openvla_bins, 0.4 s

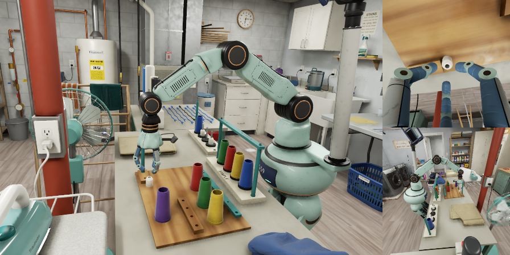R -157 153 969, -4 95 30, -40 26 -88, 39, tips 0 -27 146, 24 13 146, -24 14 146. Base. Camera 525, 5 -95 -29

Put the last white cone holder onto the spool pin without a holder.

126 136 128 128 128 128 71 128 128 128 128 128 128 128 128 128 128 128 128
